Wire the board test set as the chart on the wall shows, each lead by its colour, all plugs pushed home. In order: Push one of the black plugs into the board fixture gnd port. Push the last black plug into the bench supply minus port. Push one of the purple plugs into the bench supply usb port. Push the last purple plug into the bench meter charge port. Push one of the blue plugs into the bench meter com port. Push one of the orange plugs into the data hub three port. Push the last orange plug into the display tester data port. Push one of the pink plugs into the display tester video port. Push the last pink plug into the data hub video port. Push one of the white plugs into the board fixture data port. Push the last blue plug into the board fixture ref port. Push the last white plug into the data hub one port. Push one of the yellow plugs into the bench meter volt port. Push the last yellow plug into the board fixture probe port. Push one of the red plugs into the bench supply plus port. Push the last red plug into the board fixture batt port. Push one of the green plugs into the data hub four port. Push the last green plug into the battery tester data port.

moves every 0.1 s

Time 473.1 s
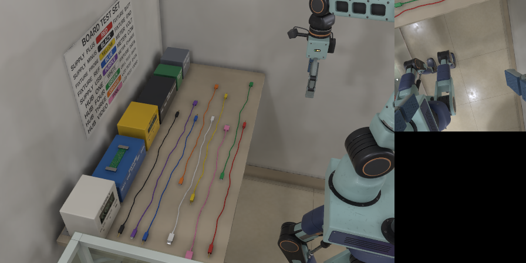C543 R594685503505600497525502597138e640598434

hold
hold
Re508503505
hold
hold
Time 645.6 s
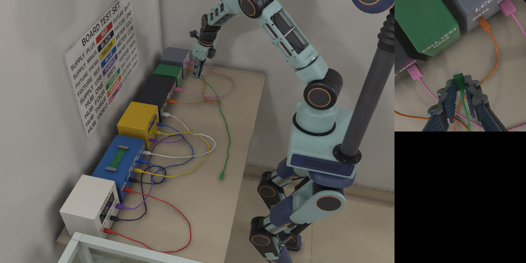C543 R500745606480597514556500583016e547624533

R472499453500478501500
R474504453500481501500
R475511458499486500500
R481520474499493500500
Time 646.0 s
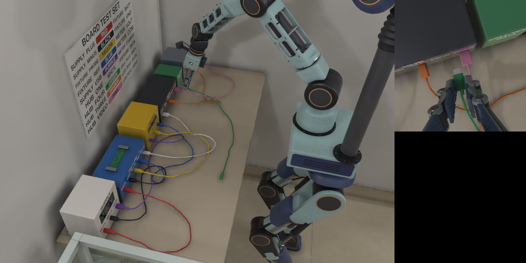C543 R487747584475597506527500596016e547622528

R486526491
R487520501
R488509503
R492502502
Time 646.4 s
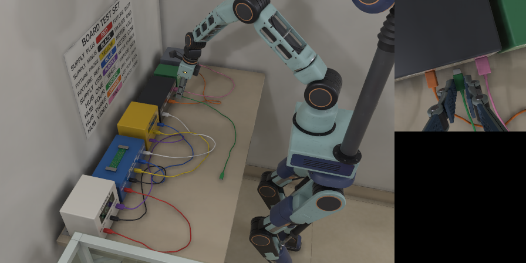C543 R481755582475597505525501597016e542628529

hold
hold
hold
R500499499500499500500
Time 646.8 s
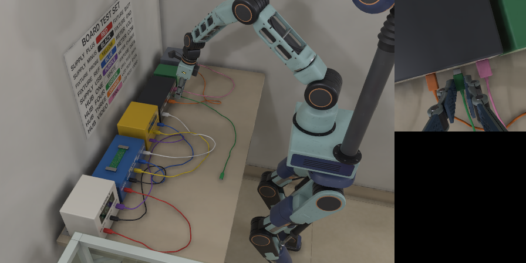C543 R480755582475597506525501597016e541628530

hold
R500499500500500500500
R500500500
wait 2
R499500500
R496500501
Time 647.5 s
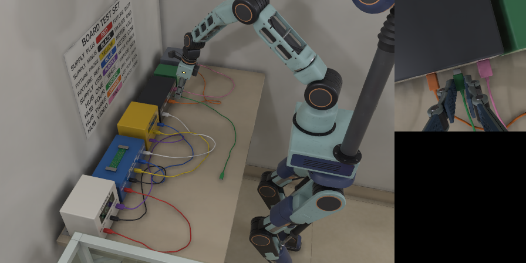C543 R480755582475597506525501597016e541628529

R494500502
R493500502
R492500502
R492500502
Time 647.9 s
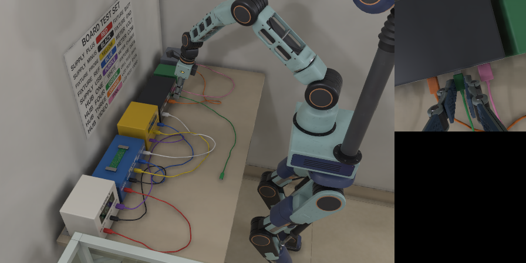C543 R478755582476597505525501597016e540630529

R492500502
R492501502
R491501502
R490501502
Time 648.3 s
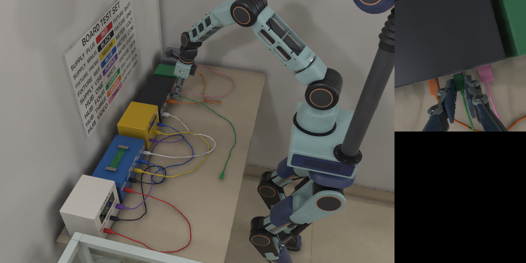C543 R477754582476597505525501597016e540630529

R492501502
hold
hold
R496501501
R498501500501500501511
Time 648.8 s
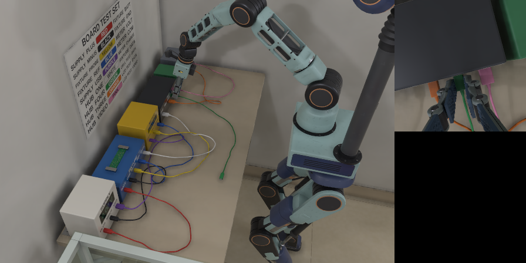C543 R477754583476597505525501597016e539630529

R499501500
R499501500500500501500
hold
R501497501
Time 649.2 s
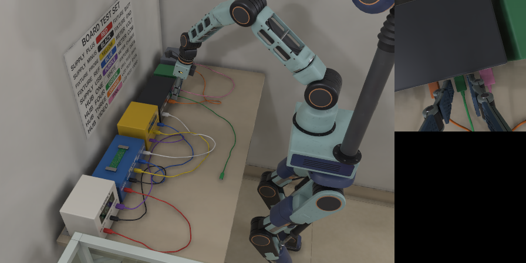C543 R477755583475597506525501597027e540630530

R502487499
R506477495500499500500
R513473481500495500500
R519475467500489500494
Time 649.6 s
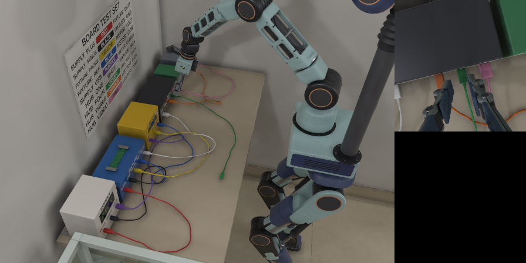C543 R480747579475597505521501598027e545623526

R521483456500484499500
R522492450500481499500
R522497448500480499500
R523498449499479499500
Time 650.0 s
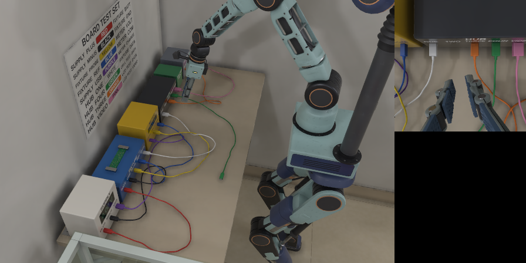C543 R489741559474597499495500600021e556612520

R521498451499477499500
R521499451499476499500
R520499451500477498500
R520501451500476498500
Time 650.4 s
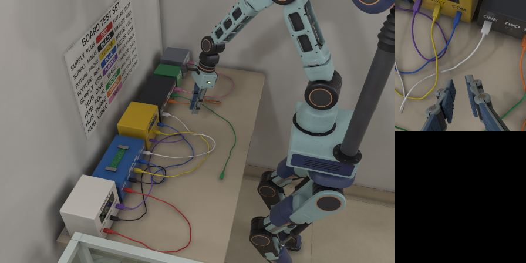C543 R499741537477597491462500592021e565606516

R519502452499476499500
R519504453499477499500
R519505451499476499500e506496489
R519507450499476500500
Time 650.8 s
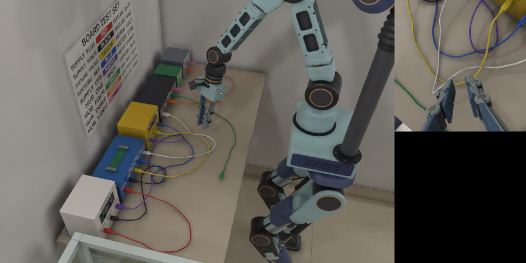C543 R506742519482597484435500576021e569603512

R519508451500478500500
R519508451500478499500
R519507449499479499500
R519507449499481500500
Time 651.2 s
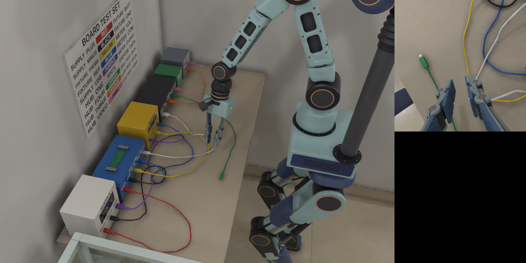C543 R516745495489597479412501547021e570603507

R518507454500483500500
R515506460500487499500
R512505467499490499500
R509504476499493500500
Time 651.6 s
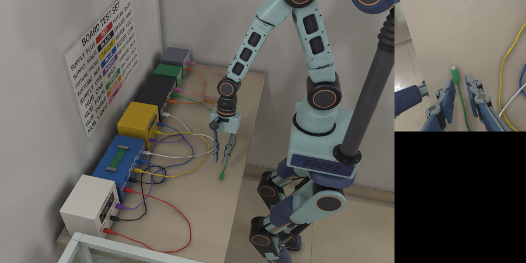C543 R523748477495597477404501527021e568603502

R505502488
R502500496499499500500
hold
hold
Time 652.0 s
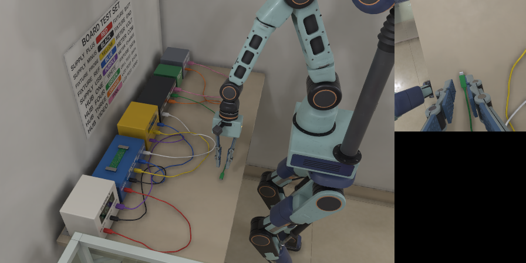C543 R524749474495597476403501524021e568603502

R500511502500502500500
R500522504500503500500
R500527505500503500500
R501527504500502500500
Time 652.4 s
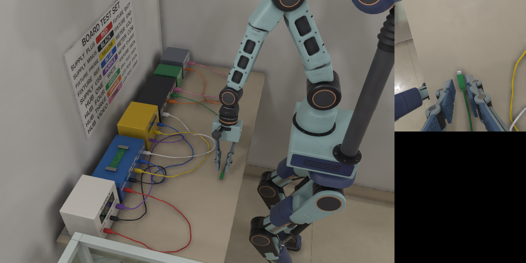C543 R524756476494597477404501527021e560607505

R501522502
R500515501
R500507500
hold
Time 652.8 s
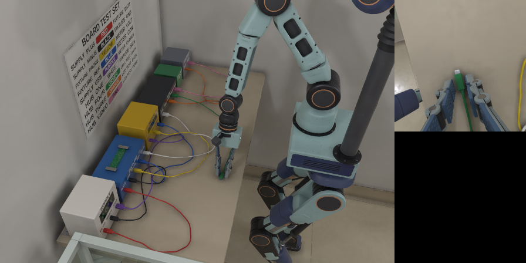C543 R525763476494597477404501528021e553612508

R500500500
hold
R500500500500501500479
hold
hold
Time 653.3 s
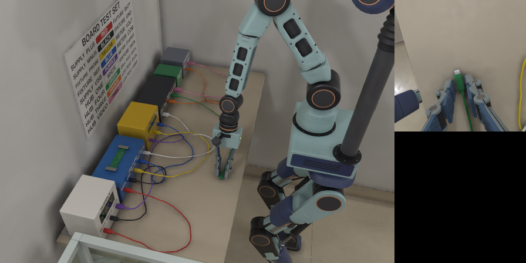C543 R525763476494597477404501529015e553612508

hold
hold
hold
hold
hold
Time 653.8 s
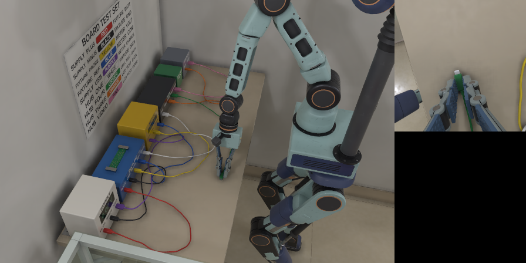C543 R525763476494597477404501529012e552612508

R500486501500501500500
R499472504500503500500
R497466517500507500500
R493467533499511500500e537481498
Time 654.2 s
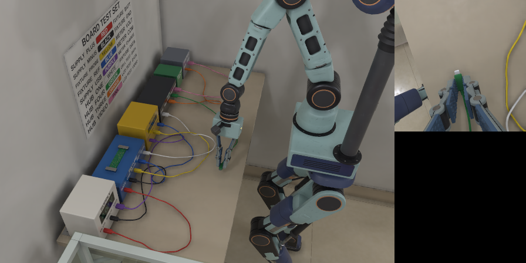C543 R524752481492597477407500536012e563605506

R489477548499514500500
R487488557500516500500
R487496561500518499500
R487498560500519500500
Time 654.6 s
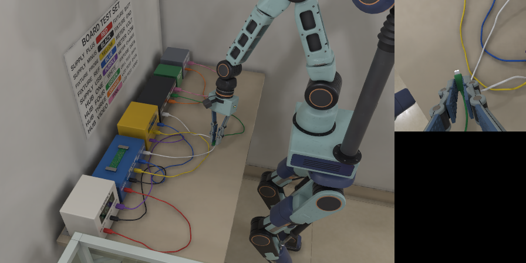C543 R519747502487597478417502555012e571603511

R488499559501520500500
R488499558501521500500
R487499559501522500500
R487498558501522500500
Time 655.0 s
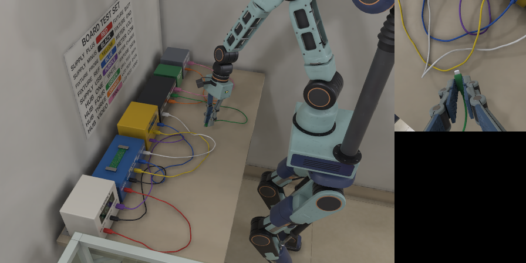C543 R513746527481597483438502578012e569605518

R488498558501522501500
R487498558501522501500
R487498557500521500500
R487498558500521500500
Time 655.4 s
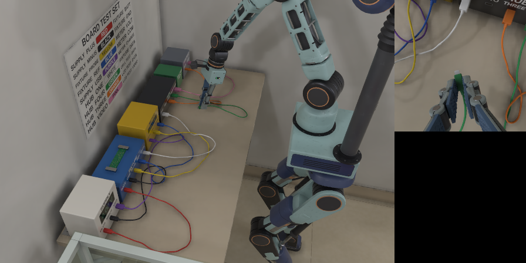C543 R506745555476597490470502595012e565608525

R487498557501521501500e485512512
R487498557501521501500e484514511
R485498558501520501500
R486498558501518500500
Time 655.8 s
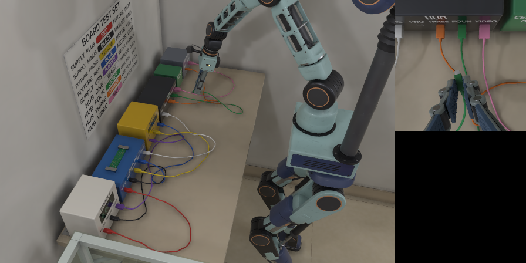C543 R500745580474597498500502600012e558615531

R486498560501517500500
R485500560501516501500
R485504557501513501500
R486510550501510501500
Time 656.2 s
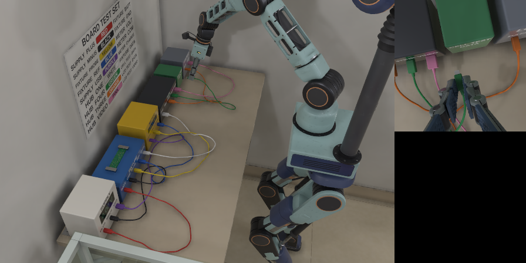C543 R494745606475597504521502598012e550626540

R487521532501506501500
R488527516
R487520505
R488508502
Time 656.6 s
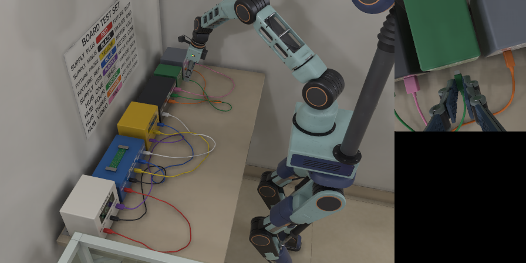C543 R488754613475597505525501597012e545637547

R492502501
R497501500
hold
hold
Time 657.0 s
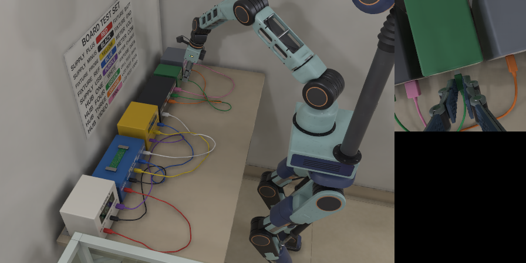C543 R487755613474597506525501597012e544638547

hold
R497500501
R494500501
R493500501
R492500501
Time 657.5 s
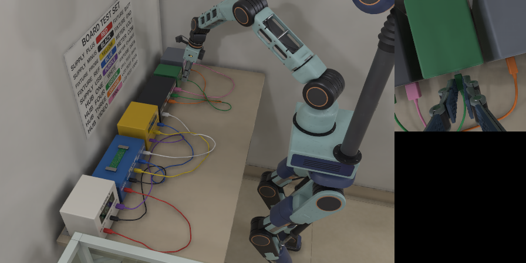C543 R486755613475597505525501597012e544639547

R491500502
hold
R491500502
R490500502
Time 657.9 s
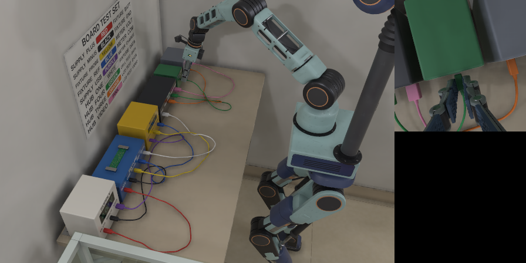C543 R485754613476597505525502597012e543640547

R490500502
hold
hold
R495500501
R497501500501499501511
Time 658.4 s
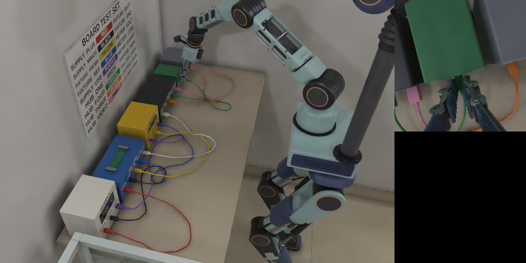C543 R485754613476597505525501597012e543641547

hold
R500501500
hold
R501498500
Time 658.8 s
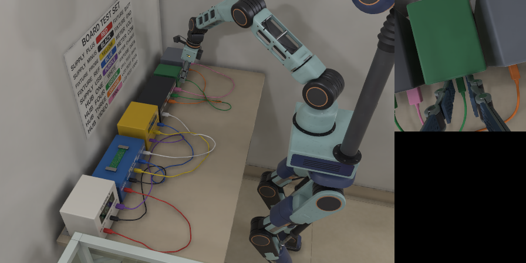C543 R484755613475597505524501597023e543641547

R502490499
R506479499
R515470497500500501500
R524468494500500502500
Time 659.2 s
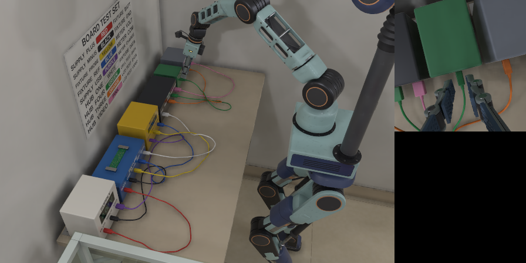C543 R487747613474596506524501597023e546634545

R534472491500500502500
R541478489500500502500
R541483489
R535487490500500501500
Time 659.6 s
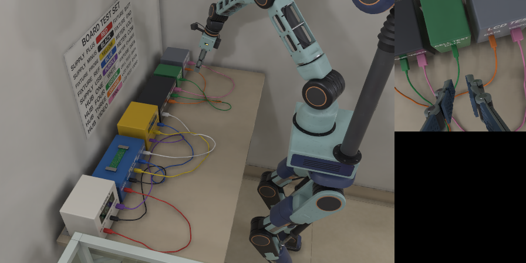C543 R503736608471595507524501597023e559620540

R527491493
R521493495500500500500
R511496497
hold
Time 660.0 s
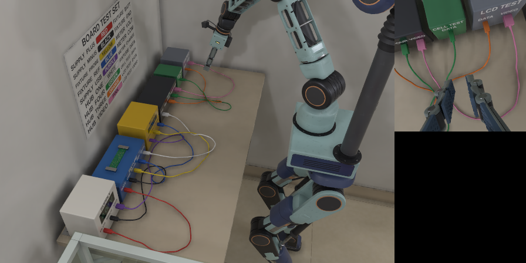C543 R512733606470595507524500597023e565614538

hold
hold
hold
hold
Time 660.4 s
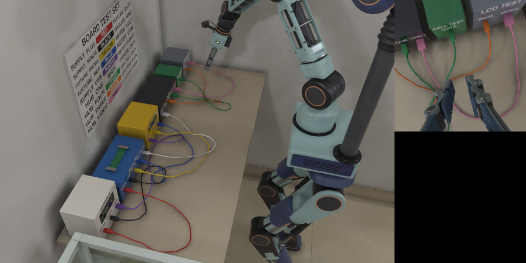C543 R512733606470595507524501597023e565614538

hold
hold
hold
hold
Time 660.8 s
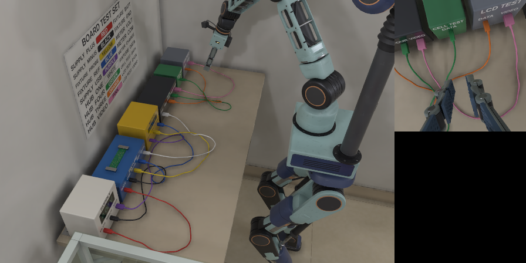C543 R512733606470595507524501597023e565614538

hold
hold
hold
hold
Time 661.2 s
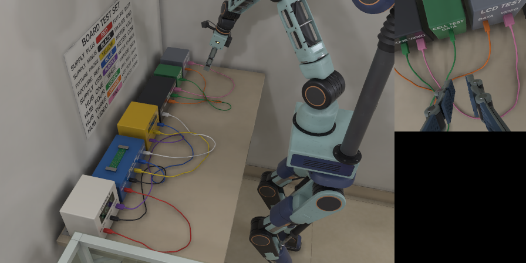C543 R512733606470595507524501597023e565614538

done
